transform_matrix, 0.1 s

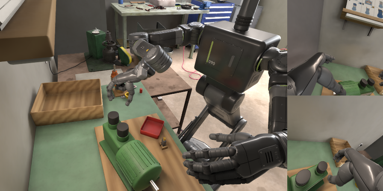R 567 -97 239, 21 1 -98, 55 -83 11, 52, tips 15 13 124, 23 80 125, 6 80 125, -10 40 66, -21 39 60. L 566 267 349, 20 -79 -58, -97 -11 -20, 96, tips 15 12 123, 21 -106 124, 4 -106 125, -13 -107 122, -28 -104 102. Base. Camera 831 371 670, -51 -62 -60, -80 60 6
right matrix: 0.810 0.548 0.208 0.567 0.559 -0.829 0.009 -0.097 0.178 0.109 -0.978 0.239; gripper: 0.052; thumb: 0.015 0.013 0.124; index: 0.023 0.080 0.125; middle: 0.006 0.080 0.125; ring: -0.010 0.040 0.066; little: -0.021 0.039 0.060
left matrix: -0.095 -0.974 0.204 0.566 -0.606 -0.106 -0.788 0.267 0.790 -0.198 -0.580 0.349; gripper: 0.096; thumb: 0.015 0.012 0.123; index: 0.021 -0.106 0.124; middle: 0.004 -0.106 0.125; ring: -0.013 -0.107 0.122; little: -0.028 -0.104 0.102
base: 0.000 0.000 0.000

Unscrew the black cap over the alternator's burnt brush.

right matrix: 0.886 0.452 0.104 0.586 0.455 -0.891 -0.004 -0.093 0.091 0.050 -0.995 0.227; index: 0.024 0.080 0.126; ring: -0.010 0.040 0.067
left matrix: -0.095 -0.974 0.203 0.566 -0.606 -0.106 -0.788 0.268 0.790 -0.198 -0.581 0.349
